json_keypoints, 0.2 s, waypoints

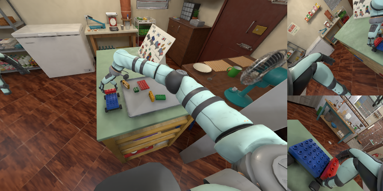R 584 39 69, 0 -1 -100, -4 100 -1, 57, tips 13 4 105, 18 74 105, 4 74 105. L 475 280 277, 0 0 -100, -100 0 0, 81, tips 13 10 103, 18 -89 104, 3 -89 105. Base. Head -17 41. Camera 143 -22 481, 63 -22 -74, -28 -96 4
{"right": {"points": [583.9, 40.0, 188.7, 585.4, 0.0, 69.2, 582.5, 77.2, 68.2], "thumb": [13.0, 4.0, 104.9], "index": [18.0, 73.6, 105.3], "middle": [3.8, 74.1, 104.9]}, "left": {"points": [474.9, 280.6, 397.1, 424.3, 280.2, 277.2, 524.9, 280.3, 277.0], "thumb": [12.7, 10.3, 103.3], "index": [17.8, -89.0, 104.3], "middle": [3.4, -89.5, 105.3]}, "base": [0.0, 0.0, 0.000], "head": [-0.289, 0.711]}

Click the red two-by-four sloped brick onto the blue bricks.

{"right": {"points": [582.6, 40.6, 180.9, 585.0, 8.0, 61.3, 582.6, 70.6, 60.6], "thumb": [15.8, 42.2, 96.7], "index": [17.5, 48.4, 101.4], "middle": [4.1, 60.0, 102.9]}, "left": {"points": [474.9, 280.6, 397.1, 424.4, 280.1, 277.2, 525.0, 280.2, 277.0]}}
